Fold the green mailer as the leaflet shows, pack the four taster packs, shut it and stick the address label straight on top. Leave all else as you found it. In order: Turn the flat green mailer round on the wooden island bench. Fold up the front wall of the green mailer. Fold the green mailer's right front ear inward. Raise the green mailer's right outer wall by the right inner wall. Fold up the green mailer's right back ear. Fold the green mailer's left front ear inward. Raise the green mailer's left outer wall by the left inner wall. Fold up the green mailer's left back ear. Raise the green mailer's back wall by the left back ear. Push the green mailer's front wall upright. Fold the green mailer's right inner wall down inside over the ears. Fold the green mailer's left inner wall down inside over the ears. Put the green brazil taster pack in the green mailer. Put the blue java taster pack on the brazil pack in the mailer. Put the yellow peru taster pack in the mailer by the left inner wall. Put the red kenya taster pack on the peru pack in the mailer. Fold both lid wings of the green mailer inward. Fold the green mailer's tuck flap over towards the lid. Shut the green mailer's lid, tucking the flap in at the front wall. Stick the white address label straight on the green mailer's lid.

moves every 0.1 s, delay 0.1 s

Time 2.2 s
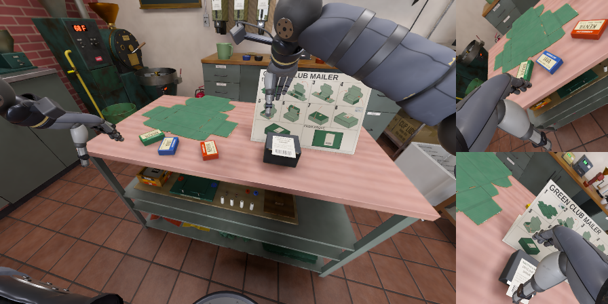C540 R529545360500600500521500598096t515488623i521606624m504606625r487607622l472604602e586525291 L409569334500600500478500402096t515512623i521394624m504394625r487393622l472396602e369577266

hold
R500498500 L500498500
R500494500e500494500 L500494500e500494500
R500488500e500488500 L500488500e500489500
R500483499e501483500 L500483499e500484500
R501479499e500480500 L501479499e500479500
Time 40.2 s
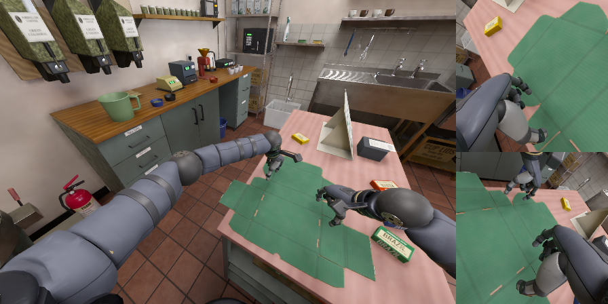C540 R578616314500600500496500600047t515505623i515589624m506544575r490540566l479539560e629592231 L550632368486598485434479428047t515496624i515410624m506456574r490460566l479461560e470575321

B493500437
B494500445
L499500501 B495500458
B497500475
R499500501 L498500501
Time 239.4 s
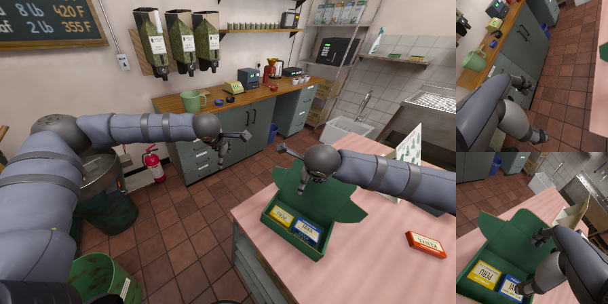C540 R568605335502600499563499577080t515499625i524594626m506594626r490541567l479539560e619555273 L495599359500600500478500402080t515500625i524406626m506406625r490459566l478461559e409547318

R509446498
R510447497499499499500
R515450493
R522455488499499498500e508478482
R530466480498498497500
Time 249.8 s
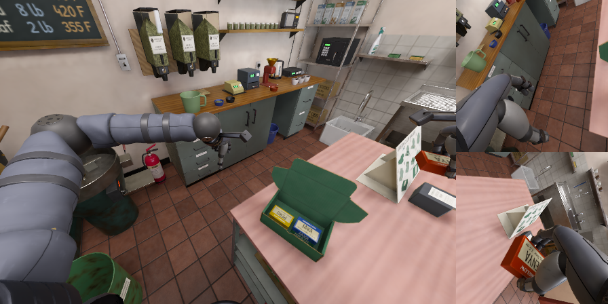C540 R637569322530594482555499584057t515508625i524580626m506580625r490541560l479540554e636545235 L495599359500600500478500402080t515500625i524406626m506406625r490459566l478461559e409547318

R447500511499503501500
R447500511
R447500511500502500500e485490535
R447500511500503500500e482484534
R447500511500503501500e477475533
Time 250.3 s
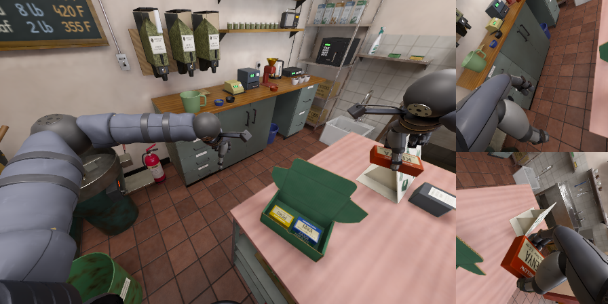C540 R608569327528594480558499581057t515508625i524580626m506580625r490541560l479540554e630541252 L495599359500600500478500402080t515500625i524406626m506406625r490459566l478461559e409547318

R447500511500502501500e473468530
R449506511500502500500e470467528
R451515510500502500500e468470527
R458526509500502500500e471483526
R468537507500502501500e478501525
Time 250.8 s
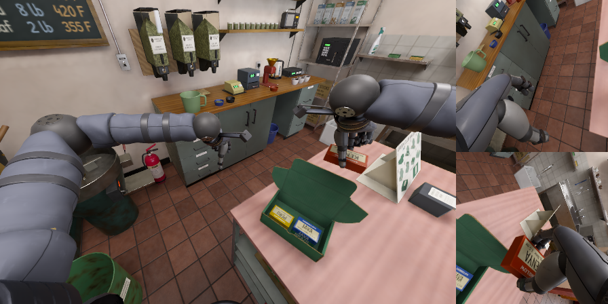C540 R581574333528594479562499579057t515508625i524580626m506580625r490541560l479540554e615526269 L495599359500600500478500402080t515500625i524406626m506406625r490459566l478461559e409547318

R477547505e486515522
R485551503e489521520
R488552502500500500500
R489552502
R488552502500501500500t501506500i499497500m500498500r500501499l500500499
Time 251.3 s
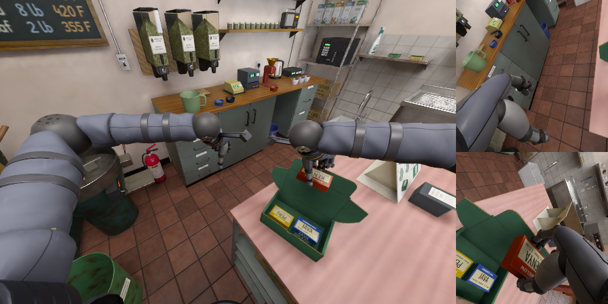C540 R570599335527594478563500578057t515508625i524580626m506580625r490541560l479540554e607532280 L495599359500600500478500402080t515500625i524406626m506406625r490459566l478461559e409547318

R488552502e488525516
R489552503
R489552503
R489552502
R489551502501501500500
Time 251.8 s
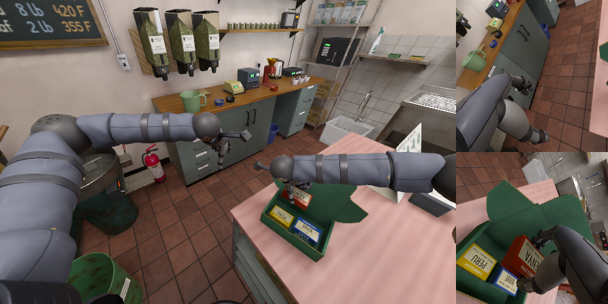C540 R564628336527594478564500577057t516508625i523580626m506581625r490542559l479540553e600548289 L495599359500600500478500402080t515500625i524406626m506406625r490459566l478461559e409547318

R491550501
R494548501
R497544500
R499538500
R500530500
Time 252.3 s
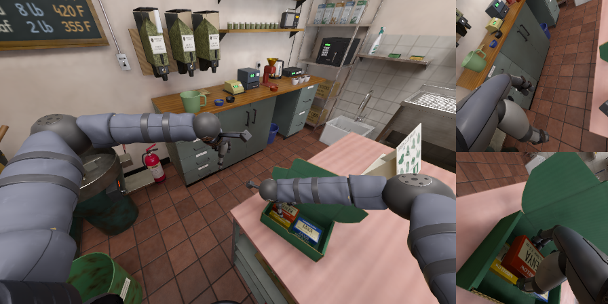C540 R561654337527594478564500576057t516508625i523580626m506581625r490542559l479540553e592566293 L495599359500600500478500402080t515500625i524406626m506406625r490459566l478461559e409547318

R500523500e493512501
R499514500
R500505500
hold
Rt499505500
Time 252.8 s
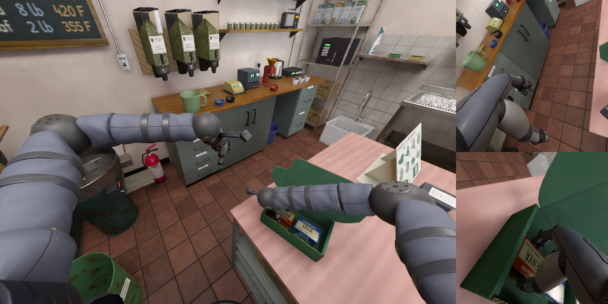C540 R561662337527594478565500576057t516508625i523580626m506581625r490542559l479540553e589572293 L495599359500600500478500402080t515500625i524406626m506406625r490459566l478461559e409547318

hold
Rt500503500i500499500m500499500
Rt501500500i500501500m500500501
Rt500498500i500502500m500502500
Rt500497500i500503500m500503500
Rt500496500i500504500m500504499
Ri500506500m500507500r500499502l500500502
Rt500499500i500505500r500500502l500499504
